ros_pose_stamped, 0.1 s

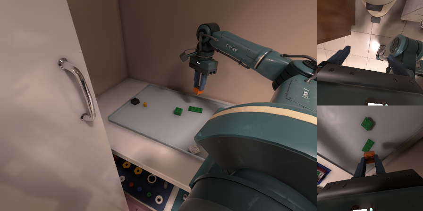R 315 -611 907, -1 -1 -100, 93 -37 0, 25. L 133 283 528, 0 13 -99, 13 -98 -13, 110. Base. Head -50 36. Camera 86 -67 1208, 52 -62 -58, -77 -64 0
right_pose: {position: {x: 0.3153, y: -0.6106, z: 0.9068}, orientation: {x: 0.829, y: 0.560, z: -0.005, w: 0.001}}
right_gripper: {position: 0.0245}
left_pose: {position: {x: 0.1332, y: 0.2828, z: 0.5282}, orientation: {x: -0.996, y: -0.066, z: -0.002, w: 0.065}}
left_gripper: {position: 0.1100}
base: {forward: 0.0000, left: 0.0000, turn_left: 0.000}
head: {pan: -0.872, tilt: 0.623}

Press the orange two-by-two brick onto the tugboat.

right_pose: {position: {x: 0.2624, y: -0.5913, z: 0.9068}, orientation: {x: 0.883, y: 0.470, z: -0.005, w: -0.004}}
right_gripper: {position: 0.0135}
base: {forward: -0.0001, left: 0.0000, turn_left: 0.000}
head: {pan: -0.870, tilt: 0.624}
